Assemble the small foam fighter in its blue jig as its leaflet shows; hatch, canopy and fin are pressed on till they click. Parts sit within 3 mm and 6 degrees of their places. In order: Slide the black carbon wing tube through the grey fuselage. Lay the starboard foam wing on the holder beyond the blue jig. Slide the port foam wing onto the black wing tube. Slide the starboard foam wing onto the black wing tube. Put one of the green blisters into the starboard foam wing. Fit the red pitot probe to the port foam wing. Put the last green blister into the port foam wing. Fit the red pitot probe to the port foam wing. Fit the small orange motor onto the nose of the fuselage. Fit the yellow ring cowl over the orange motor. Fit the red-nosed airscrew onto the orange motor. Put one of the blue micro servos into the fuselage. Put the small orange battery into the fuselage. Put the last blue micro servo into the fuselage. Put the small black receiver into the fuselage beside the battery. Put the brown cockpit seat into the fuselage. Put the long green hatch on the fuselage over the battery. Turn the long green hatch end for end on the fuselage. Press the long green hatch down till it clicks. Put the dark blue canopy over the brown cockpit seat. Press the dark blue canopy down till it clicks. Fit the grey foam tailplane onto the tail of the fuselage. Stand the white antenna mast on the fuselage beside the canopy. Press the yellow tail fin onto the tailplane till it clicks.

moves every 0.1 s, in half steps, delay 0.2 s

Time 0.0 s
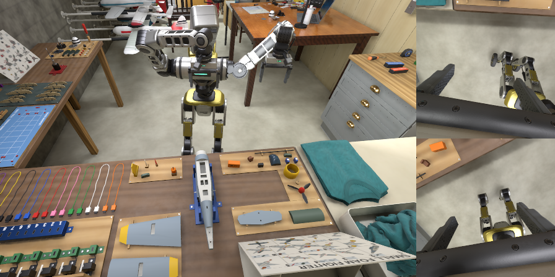C546 R490632456500600500400500507110e425591483 L575634471500600499400501507110e595598538

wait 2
R504500503501502496500
R509500506503504492500
R517500509506508487500
R524500512509512481500e488502500
R530498515510516475500e482502501
R535492520513520470500e478504500
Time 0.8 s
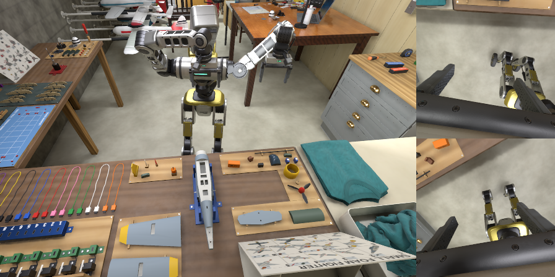C546 R494632458510599504401509513110e423591483 L575634471500600499400500507110e595598538

R541486523520524465500e474506498
R545478524525530462500e472506497
R546470526529534460500e468508497
R548460526536536457500e464512498
R549448525542540454500e462512500
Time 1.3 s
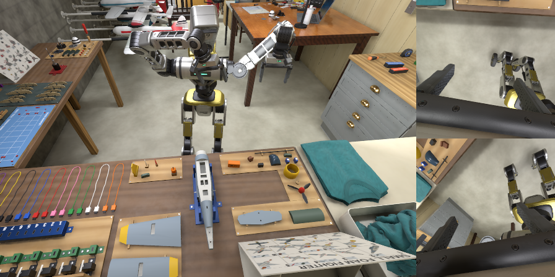C546 R505627464543589516415534541110e416593482 L575634471500600500400500507110e595598538

R545434520551544452500e457514501
R538422513559548451500e455516500
R528412503567550453500e453520502
R518406491573550452500e453520504
R504402474579550451500e452522506
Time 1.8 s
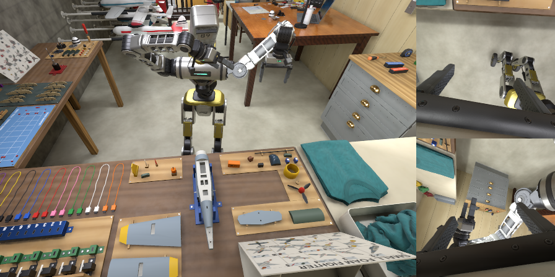C546 R516608468583550523459529586110e405596483 L575634472500600499400500507110e595598538

R489404458587550452500e450524506
R473410443594548451500e452526508
R458422428597546452500
R442442413601546452500
R426464398604548451500
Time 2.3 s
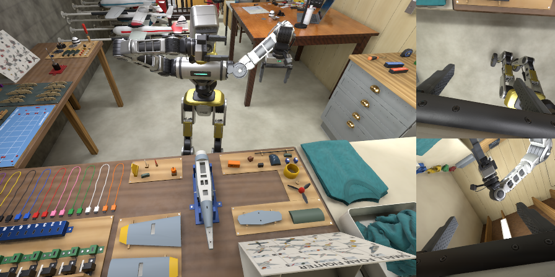C546 R512584456600497497501457590110e392602485 L575634472500600499400500507110e595598538

R414492388606550451500
R400522384605550453500
R388554384603554455500
R375586389603558457500
R366612404600560458500
